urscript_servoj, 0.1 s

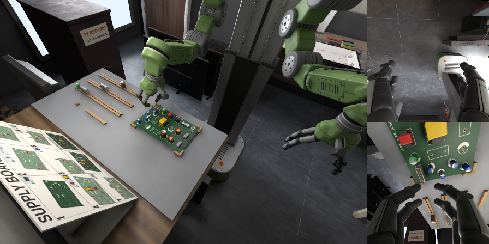R joints -6 -15 63 65 90 161 120, 462 -231 80, -7 -30 -95, 97 -23 0, 26, tips 19 -21 146, 18 21 146, -18 21 147, -18 -21 146. L joints 32 -36 84 68 69 -158 127, 370 379 117, 0 0 -100, 0 -100 0, 126, tips 18 74 147, 18 -74 147, -18 -74 147, -18 74 147. Torso joints 770. Base. Camera 844 175 579, -56 -33 -76, -57 82 5
servoj([-0.0993, -0.2625, 1.0932, 1.1329, 1.5684, 2.8056, 2.0867]) # right
rq_move(202) # right
set_thumb([0.019, -0.021, 0.146]) # right
set_index([0.018, 0.021, 0.146]) # right
set_middle([-0.018, 0.021, 0.147]) # right
set_ring([-0.018, -0.021, 0.146]) # right
servoj([0.5597, -0.6255, 1.4747, 1.1838, 1.2000, -2.7580, 2.2107]) # left
rq_move(0) # left
set_thumb([0.018, 0.074, 0.147]) # left
set_index([0.018, -0.074, 0.147]) # left
set_middle([-0.018, -0.074, 0.147]) # left
set_ring([-0.018, 0.074, 0.147]) # left
set_torso([0.770])
set_base([0.000, 0.000, 0.0000])

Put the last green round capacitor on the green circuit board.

servoj([0.0369, -0.1750, 0.9938, 1.1614, 1.6495, 2.6932, 2.0112]) # right
set_index([0.018, 0.021, 0.147]) # right
set_ring([-0.018, -0.021, 0.147]) # right
set_base([0.000, 0.000, 0.0001])
